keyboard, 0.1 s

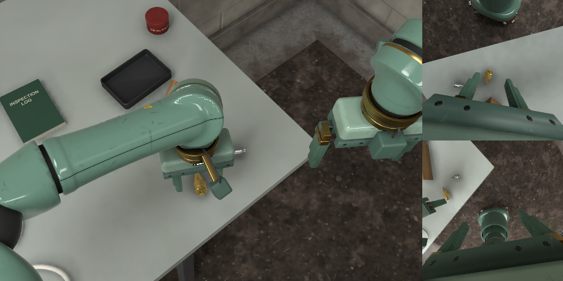R 221 568 285, 0 100 0, 99 0 11, 110. L -5 719 306, 2 100 -5, -98 1 -21, 55. Camera 1608, 2 88 47, 100 -3 0

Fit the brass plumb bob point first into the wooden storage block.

L> f1 w1
